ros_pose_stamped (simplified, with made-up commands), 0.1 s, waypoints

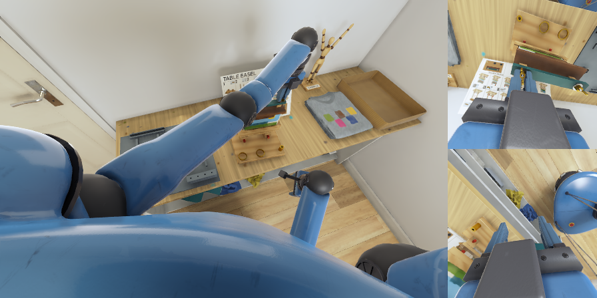R 360 -245 854, 25 -2 -97, -97 2 -25, 66. L 667 -114 1056, 1 0 -100, -49 87 0, 12. Base. Camera 94 14 1558, 47 10 -88, 21 -98 0
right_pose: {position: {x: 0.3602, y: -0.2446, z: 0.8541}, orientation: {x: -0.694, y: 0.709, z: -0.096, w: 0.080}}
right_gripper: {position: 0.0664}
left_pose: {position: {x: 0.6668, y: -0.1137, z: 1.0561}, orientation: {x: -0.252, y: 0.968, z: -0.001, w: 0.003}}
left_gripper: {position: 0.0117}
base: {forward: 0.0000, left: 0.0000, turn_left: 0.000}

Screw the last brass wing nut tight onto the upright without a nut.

right_pose: {position: {x: 0.3602, y: -0.2446, z: 0.8546}, orientation: {x: -0.694, y: 0.709, z: -0.094, w: 0.081}}
left_pose: {position: {x: 0.6661, y: -0.1144, z: 1.0556}, orientation: {x: -0.019, y: 1.000, z: -0.001, w: 0.002}}
left_gripper: {position: 0.0000}
base: {forward: 0.0000, left: -0.0002, turn_left: 0.000}
